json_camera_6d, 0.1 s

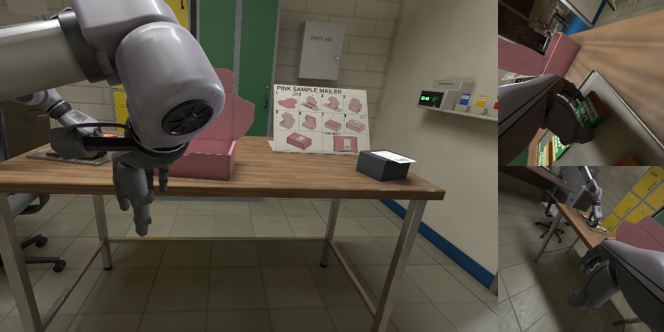R -162 67 368, -13 90 42, -56 -41 72, 50, tips 15 15 124, 23 79 126, 5 79 126, -14 80 121, -35 80 109. L -526 -49 867, 0 78 63, -99 -11 13, 52, tips 15 -14 124, 24 -82 125, 5 -80 126, -11 -40 60, -27 -38 55. Base. Camera 1097, 6 -94 -33
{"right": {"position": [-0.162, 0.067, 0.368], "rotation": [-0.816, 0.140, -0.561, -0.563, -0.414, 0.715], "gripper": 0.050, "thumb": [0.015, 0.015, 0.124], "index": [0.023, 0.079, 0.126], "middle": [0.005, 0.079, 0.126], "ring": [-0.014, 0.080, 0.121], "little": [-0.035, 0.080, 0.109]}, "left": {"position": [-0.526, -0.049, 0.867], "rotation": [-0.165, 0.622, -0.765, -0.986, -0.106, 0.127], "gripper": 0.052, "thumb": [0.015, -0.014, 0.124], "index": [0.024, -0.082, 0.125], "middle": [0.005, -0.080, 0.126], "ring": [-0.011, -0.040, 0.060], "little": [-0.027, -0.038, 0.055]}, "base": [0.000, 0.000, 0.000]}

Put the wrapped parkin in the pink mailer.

{"right": {"position": [-0.162, 0.067, 0.368], "rotation": [-0.816, 0.140, -0.561, -0.563, -0.414, 0.715], "gripper": 0.050, "thumb": [0.015, 0.015, 0.124], "index": [0.024, 0.080, 0.126], "middle": [0.005, 0.080, 0.126], "ring": [-0.014, 0.080, 0.121], "little": [-0.035, 0.080, 0.109]}, "left": {"position": [-0.520, -0.061, 0.859], "rotation": [-0.166, 0.622, -0.766, -0.986, -0.108, 0.126], "gripper": 0.035, "thumb": [0.015, -0.021, 0.123], "index": [0.024, -0.080, 0.125], "middle": [0.005, -0.075, 0.125], "ring": [-0.011, -0.041, 0.058], "little": [-0.027, -0.038, 0.054]}, "base": [0.000, 0.000, 0.000]}
